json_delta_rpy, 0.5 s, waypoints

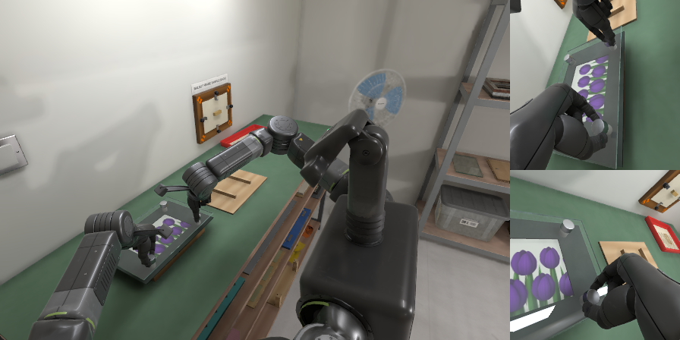R 536 -86 77, 0 1 -100, 71 -70 -1, 8, tips 16 31 124, 16 65 125, 6 45 63, -10 43 56, -22 41 51. L 534 113 77, 0 1 -100, -52 86 0, 9, tips 16 -30 124, 15 -64 125, 7 -45 63, -10 -43 56, -22 -42 51. Base. Camera 43 441 652, 41 -76 -50, -88 -48 1

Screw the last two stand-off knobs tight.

{"right": {"position": {"x": -0.4, "y": 0.5, "z": 1.9}, "rotation": {"roll": -0.5, "pitch": 0.1, "yaw": -35.5}, "grip": 0.00, "thumb": {"thumb_x": 0.0, "thumb_y": 0.7, "thumb_z": -0.4}, "index": {"index_x": 0.0, "index_y": -1.2, "index_z": -0.6}, "middle": {"middle_x": 0.0, "middle_y": -0.8, "middle_z": 0.6}, "ring": {"ring_x": -0.2, "ring_y": 0.1, "ring_z": -0.2}, "little": {"little_x": 0.8, "little_y": -0.9, "little_z": 0.8}}, "left": {"position": {"x": -0.8, "y": 0.9, "z": 0.5}, "rotation": {"roll": -0.4, "pitch": 0.2, "yaw": -35.6}, "grip": 0.00, "thumb": {"thumb_x": -0.7, "thumb_y": -0.7, "thumb_z": -0.6}, "index": {"index_x": -0.1, "index_y": 1.2, "index_z": -0.3}, "middle": {"middle_x": 0.0, "middle_y": 0.0, "middle_z": -0.1}, "ring": {"ring_x": -0.4, "ring_y": 0.5, "ring_z": 0.3}, "little": {"little_x": 0.3, "little_y": 0.0, "little_z": 0.0}}}
